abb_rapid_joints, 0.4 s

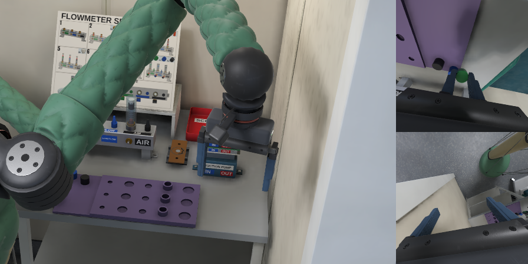R joints 121 14 53 130 49 91 26, 80 -649 564, 0 0 -100, 0 100 0, 110. L joints 87 21 -114 125 48 -86 -56, 582 -37 60, 45 9 -89, -21 98 0, 27. Torso joints 764. Base. Camera -871 -811 1272, 82 20 -54, 28 -96 7
T_ROB_R: MoveAbsJ [120.8,13.9,52.8,129.8,49.5,90.5,26.1], vmax, fine, tool0;
T_ROB_R: g_MoveTo 110.0;
T_ROB_L: MoveAbsJ [86.5,21.2,-113.8,124.8,48.3,-86.0,-56.1], vmax, fine, tool0;
T_ROB_L: g_MoveTo 26.7;
Set_torso [764.1];
Set_base [0.0,0.0,0.0];

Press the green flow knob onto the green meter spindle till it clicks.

T_ROB_R: MoveAbsJ [120.9,13.9,52.7,129.8,49.4,90.6,26.1], vmax, fine, tool0;
T_ROB_L: MoveAbsJ [88.4,17.4,-124.0,126.4,25.4,-100.1,-46.8], vmax, fine, tool0;
T_ROB_L: g_MoveTo 0.0;
Set_base [-0.1,0.0,0.0];
